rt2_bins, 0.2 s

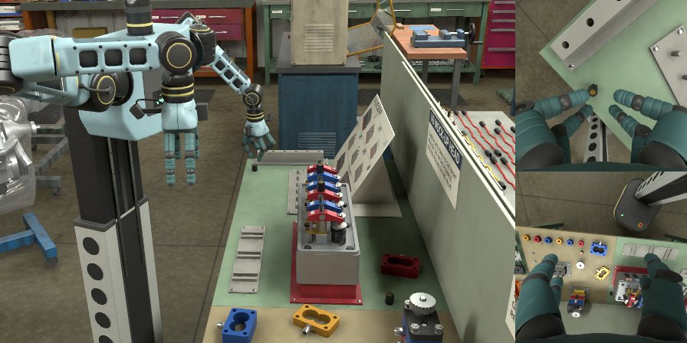R 329 -289 399, 0 0 -100, -44 90 0, 112, tips 19 -66 131, 19 66 131, -19 66 131, -19 -66 131. L 91 574 67, 3 8 -100, 95 -30 0, 26, tips 19 21 109, 19 -21 109, -19 -20 131, -19 19 131. Base. Camera 896 -1171 831, -39 83 -40, 91 41 -2

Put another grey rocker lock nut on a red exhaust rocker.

0 128 128 128 128 128 128 0 128 128 128 128 128 128 128 128 128 128 128 128 123 134 124 128 127 141 195 128 128 128 128 128 128 128 128 128 128 128 128 128 128 128
